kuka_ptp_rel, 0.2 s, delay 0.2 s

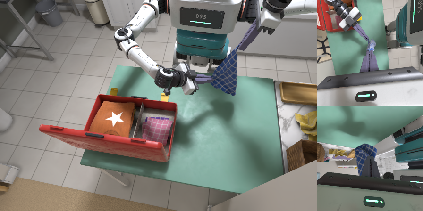R joints 91 16 -89 73 -34 78 -69, 392 98 185, -55 64 -54, -81 -56 17, 2. L joints 140 49 -95 95 136 -105 -26, 362 193 378, 3 -26 -97, -99 -11 0, 2. Torso joints 286. Base. Camera 979 109 932, -46 -23 -86, -29 95 -9

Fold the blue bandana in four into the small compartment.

R: PTP_REL {A1 2.93, A2 1.84, A3 -0.80, A4 2.74, A5 -2.36, A6 -1.16, A7 2.65}
R: GRIP(0.0)
L: PTP_REL {A1 -0.90, A2 0.09, A3 -0.37, A4 0.13, A5 -1.54, A6 0.16, A7 -0.88}
L: GRIP(0.5)
